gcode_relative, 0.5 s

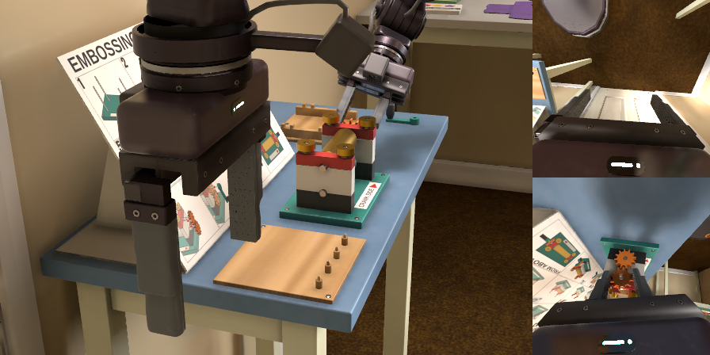R 527 -303 80, 18 69 -70, -97 0 -26, 40. L 433 420 243, 0 0 -100, 0 100 0, 110. Base. Camera 241 811 484, 33 -86 -39, -94 -35 -2

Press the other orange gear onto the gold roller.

T1 G91 G1 X0.1 Y-8.5 Z-0.4 A0.2 B0.0 C-0.1 S30.3
T2 G91 G1 X0.1 Y-0.1 Z0.1
M100 (base) 0.0 0.2 0.0
